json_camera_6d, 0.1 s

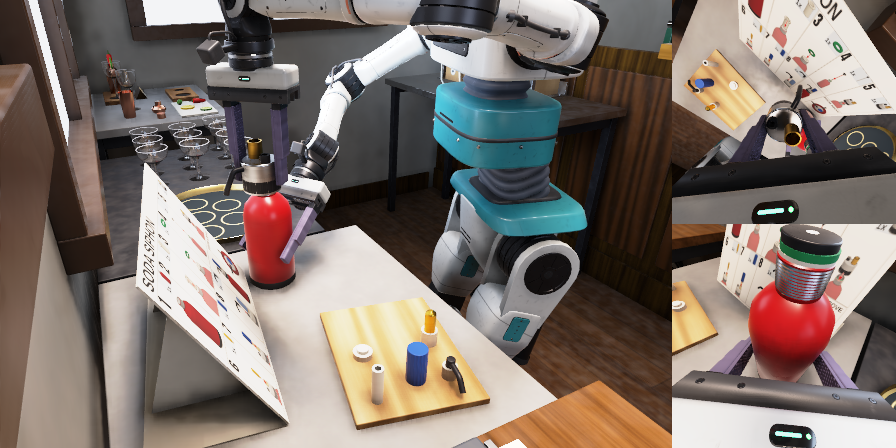R -140 51 979, -42 84 -35, -85 -22 48, 93. L -119 -80 782, 2 90 44, -95 -13 30, 59. Base. Camera 1295, -2 -89 -45
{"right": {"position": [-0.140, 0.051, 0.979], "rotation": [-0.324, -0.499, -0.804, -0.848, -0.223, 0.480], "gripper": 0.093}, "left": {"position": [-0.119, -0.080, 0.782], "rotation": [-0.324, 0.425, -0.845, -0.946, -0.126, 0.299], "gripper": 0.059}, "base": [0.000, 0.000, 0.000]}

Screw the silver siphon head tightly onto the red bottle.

{"right": {"position": [-0.140, 0.049, 0.979], "rotation": [-0.324, -0.499, -0.804, -0.848, -0.223, 0.480], "gripper": 0.083}, "left": {"position": [-0.129, -0.112, 0.822], "rotation": [-0.340, 0.422, -0.840, -0.940, -0.134, 0.313], "gripper": 0.049}, "base": [0.000, 0.000, 0.000]}
